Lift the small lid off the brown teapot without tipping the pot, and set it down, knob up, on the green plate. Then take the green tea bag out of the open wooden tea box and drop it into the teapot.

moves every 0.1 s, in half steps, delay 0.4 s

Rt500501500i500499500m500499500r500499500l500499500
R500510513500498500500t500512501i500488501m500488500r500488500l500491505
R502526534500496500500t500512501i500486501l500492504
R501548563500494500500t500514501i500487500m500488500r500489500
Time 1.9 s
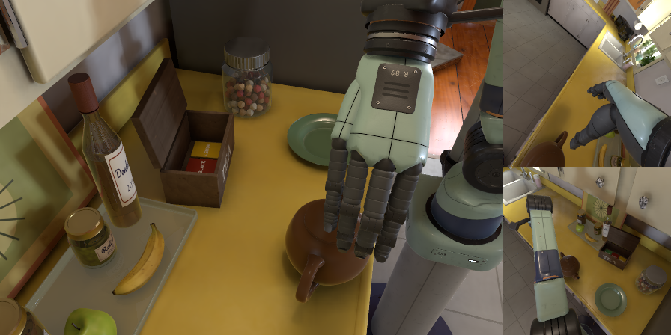C544 R532576317500600500472500404096t515488623i521606624m504606625r487607622l472604602e604544409

R501566589500492500500t500513500i500488500m500488500r500488500l501489503
R503582602500490500500t500513500i500488500m500488500r500488500l500487502
R502592606500490500500t500512500i500488500m500488500r500489500l500488501
R502596599500492500500t500511500i500494500m500488500r500488500l500493499
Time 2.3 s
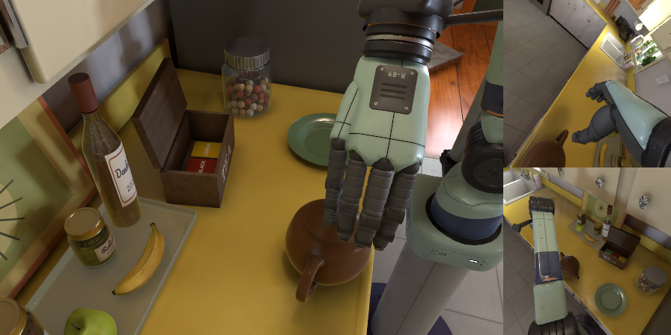C544 R532578319500600500473500404080t515499624i521593625m504595625r487595622l472596607e606543409

R502596591t500502500i500495500m500495500r500495500l500499499
R503584575t500502500i500496500m500495500r500495500l500497500
R503568556t500499500i500499500m500499500
R502546534t501511498i500495499m500496499
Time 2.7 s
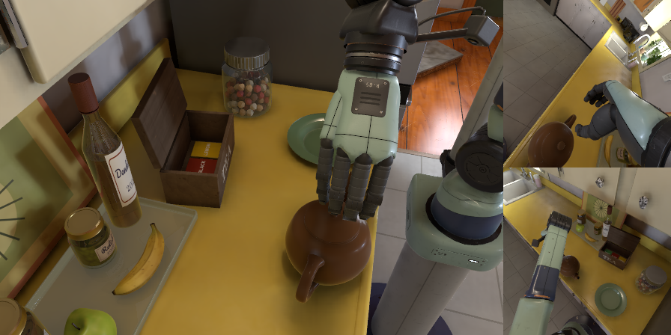C544 R533591335500600500478500402049t515515625i521578625m504580625r488581622l473579610e622542402

Rt500501500i500499500m500499500
Rt500510498i500494499m500496499
Rt499497501i500502501m500501501
Rm500501500
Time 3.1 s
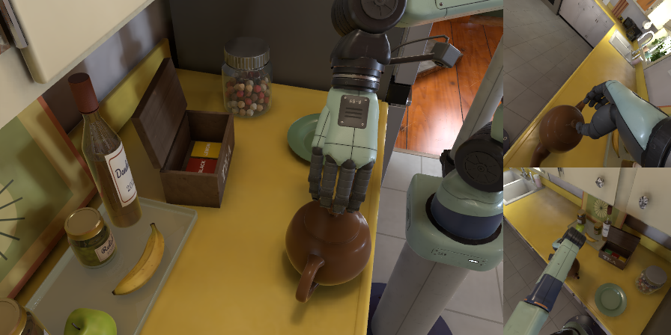C544 R533604347500600500480499402041t515518625i521574625m504574625r488574622l473576610e628542394

hold
R497504501i500501500
R494520506
R488538511
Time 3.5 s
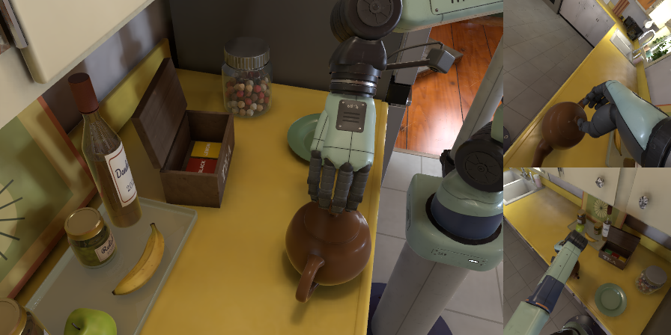C544 R533606348500600500480500402034t515523624i521572625m504572625r488574622l473576610e628542394

R488548511
R491550510
R494546504500498500500
R497540503
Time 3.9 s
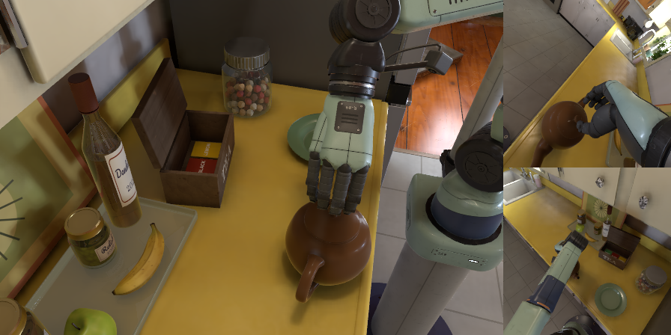C544 R533607348500600500480500402038t514520625i521573626m504573625r488574622l473576610e628542395

R499528502
hold
hold
hold
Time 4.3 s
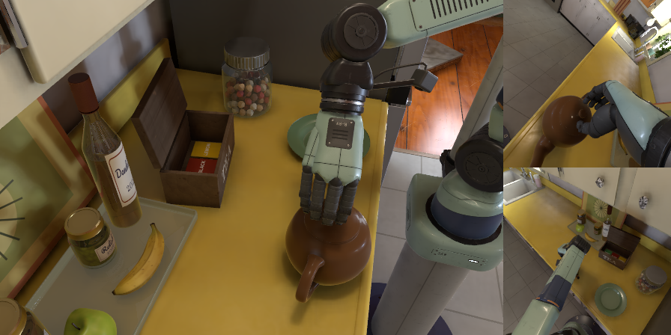C544 R531615350500600500480500402038t514520625i521573626m504573625r488574622l473576610e624542399

hold
Rt501506500i500494500m500496501r500495500l500497500
hold
Rt500506500i500494500m500495500r500494500l500497500
Rt500505500i500494500m500494500r500494500l500497500
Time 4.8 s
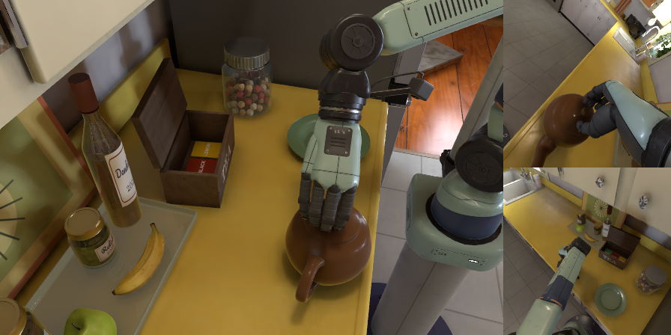C544 R531618350500600500481500402038t514520625i521573626m504573625r488574622l473576610e622542401

Rt500505500i500494500m500494500r500494500l500496500
Rt500505500i500493500m500494500r500494500l500496500
Rt500505500i500493500m500494500r500494500l500495500
Rt500505500m500494500r500494500l500495500
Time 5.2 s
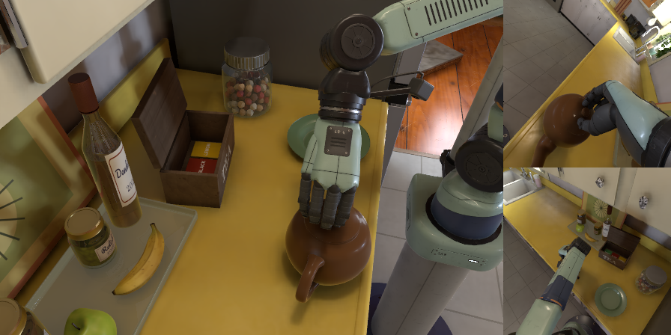C544 R531618350500600500481500402026t515527625i521567626m504568626r488568622l473573610e622542401

Rt500500499i500499499m500494499r500494500l500494500
Rt500500499m500493499r500494500l500494500
Rm500495499r500494500l500494500
Rt500512498i500493499m500499499l500492500
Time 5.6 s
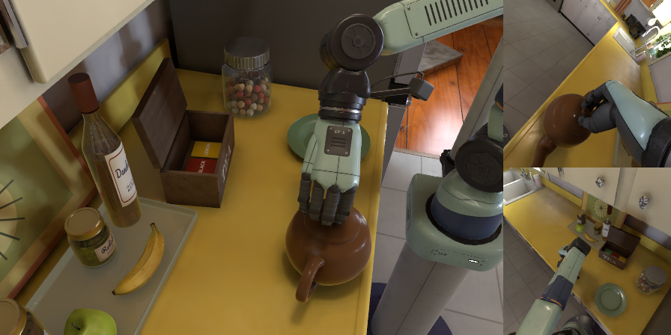C544 R531618350500600500481500402015t515531625i521561627m504561626r488560622l473567610e622542401

Rt501518496i499491498m500498498
hold
Rt501516495i499491497m500496498
Rt501517495i500489497m501495498
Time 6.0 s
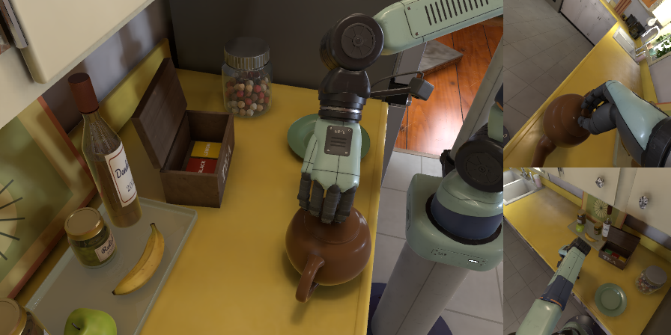C544 R531618350500600500481500402014t515529625i521560625m504557626r487553622l472559610e622542401

Rt501518494i500488496
Rt501519494
hold
hold
R500478500
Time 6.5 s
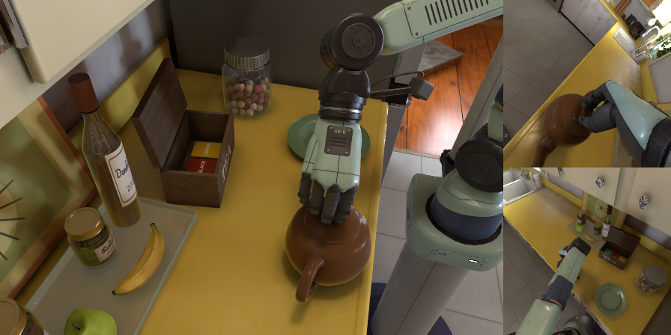C544 R531618350500600500481500402011t515532625i521559626m504558626r488551622l472554610e622542401

R501454504
R503436522500502500500e532502460
R506436546500504500500e539504445
R511454583501508498500t503518493i498488495m500494497e542508436
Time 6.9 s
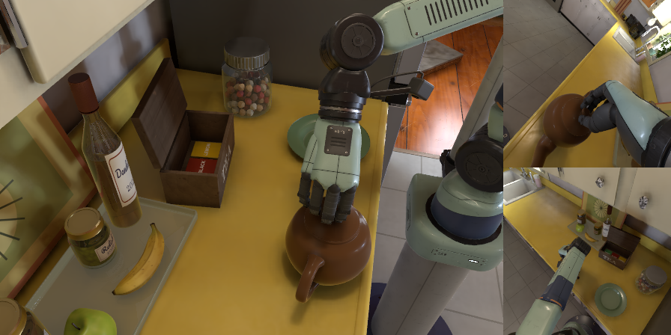C544 R531618350500600500481500402011t515533625i522559626m504558626r488551622l472554610e622542401

R515474612501510498500e535508442
R518490634501510498500e526508452
R520498641500510500500e513506466
R519504645500510500500e502504480
